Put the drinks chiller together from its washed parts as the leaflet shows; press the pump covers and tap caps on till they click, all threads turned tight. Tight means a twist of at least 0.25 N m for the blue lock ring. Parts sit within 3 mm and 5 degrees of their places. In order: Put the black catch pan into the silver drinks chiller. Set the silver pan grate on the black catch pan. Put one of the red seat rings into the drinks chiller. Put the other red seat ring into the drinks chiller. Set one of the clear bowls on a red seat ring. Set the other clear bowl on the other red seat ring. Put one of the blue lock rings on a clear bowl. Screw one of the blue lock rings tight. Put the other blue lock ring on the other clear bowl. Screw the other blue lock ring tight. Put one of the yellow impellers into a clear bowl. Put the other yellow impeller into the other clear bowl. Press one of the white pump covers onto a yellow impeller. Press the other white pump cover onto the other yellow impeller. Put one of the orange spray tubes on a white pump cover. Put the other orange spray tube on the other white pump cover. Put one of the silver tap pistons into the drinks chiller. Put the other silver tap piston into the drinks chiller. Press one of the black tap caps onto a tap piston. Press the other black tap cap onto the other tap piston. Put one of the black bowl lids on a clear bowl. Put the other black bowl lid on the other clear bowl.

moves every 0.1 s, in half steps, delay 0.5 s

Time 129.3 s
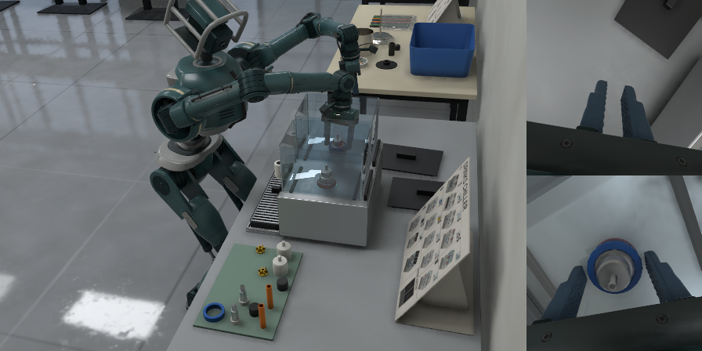C533 R544745659493598484410500543067e481677639 L569733732513599496498497400018e536692803

R500500500501392501500
R500502500501392501500
R501502501500392500500
R500500503500392500500
R499500501499392501500
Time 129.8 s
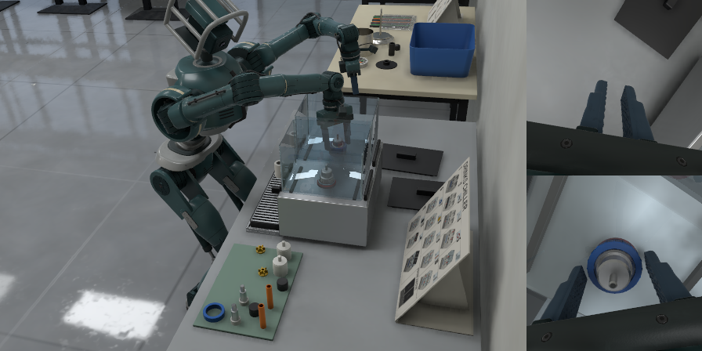C533 R544745659509598485415500448067e476676631 L569733732513599496498496400018e536692803

R499500499499392501500
R500500500500390500500
R500502500501390501500
R500502500499392501500
R500502500499392501500e514524506
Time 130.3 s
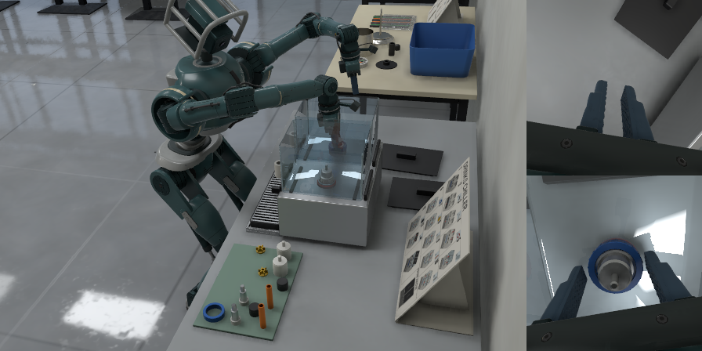C533 R544745659517598500497500400067e472681620 L569733732513599496498496400018e536692803

R499500501499390501500
R499500501501390501500
R500502500501390501500
R500500500500392500500
R500500500499392501500
